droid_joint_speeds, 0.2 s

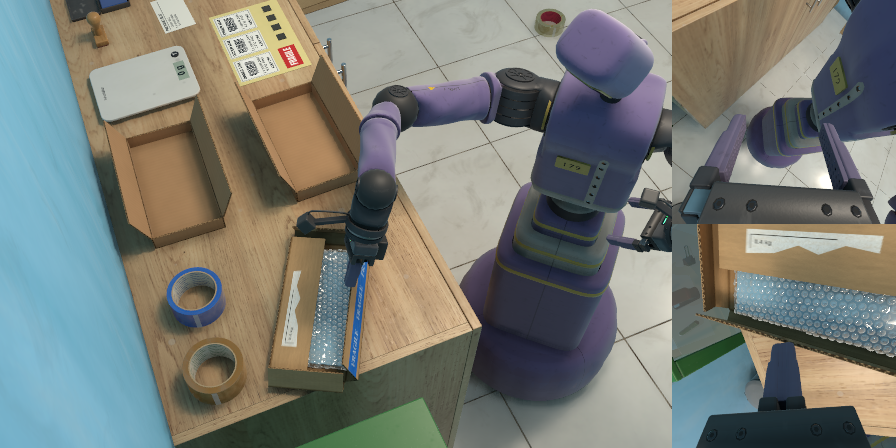R joints 121 55 -96 75 -95 79 79, 515 -310 100, 44 -8 -90, -78 -52 -33, 0. L joints 66 50 -19 123 -48 94 -17, 266 86 147, -30 -76 -58, -95 20 23, 68. Torso joints 186. Camera 1131 -19 1231, -51 -26 -82, -40 92 -4

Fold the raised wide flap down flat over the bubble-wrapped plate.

[0.01, -0.26, -0.03, -0.23, -0.09, 0.22, 0.76, 0.99, 0.00, 0.00, 0.00, 0.00, 0.00, 0.00, 0.00, 0.00, 0.000]
